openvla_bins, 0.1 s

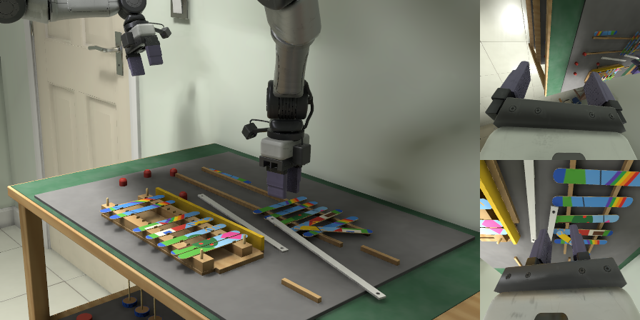R 84 54 1212, -2 96 29, 61 -22 76, 34. L -254 -255 1704, 24 97 -2, 58 -16 -80, 94. Base. Camera 492, 1 -96 -29

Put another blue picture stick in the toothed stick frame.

146 128 122 128 109 122 91 128 128 128 128 128 128 255 128 128 128
